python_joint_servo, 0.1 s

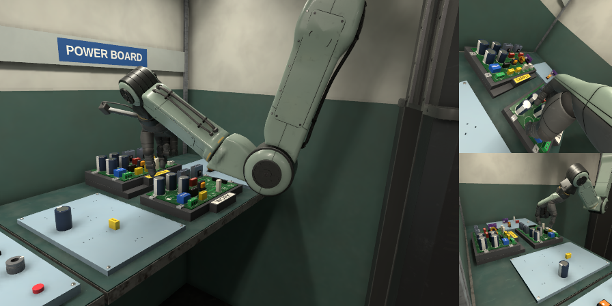R joints 1 8 114 -42 -111 64, 519 -133 117, 0 -3 -100, 10 -99 3, 28, tips 19 26 148, 19 92 150, 8 53 86, -13 49 77. Torso joints 668. Camera 93 596 370, 27 -93 -24, -96 -29 4
arm.servo_j([0.014, 0.147, 1.985, -0.726, -1.932, 1.120])
arm.gripper.move(0.028)
arm.move_thumb(0.019, 0.026, 0.148)
arm.move_index(0.019, 0.092, 0.150)
arm.move_middle(0.008, 0.053, 0.086)
arm.move_ring(-0.013, 0.049, 0.077)
torso.move(0.668)

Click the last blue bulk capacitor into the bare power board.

arm.servo_j([-0.073, 0.192, 1.927, -0.718, -1.933, 1.146])
arm.move_thumb(0.020, 0.025, 0.149)
arm.move_index(0.019, 0.089, 0.150)
arm.move_middle(0.008, 0.053, 0.089)
arm.move_ring(-0.013, 0.049, 0.079)
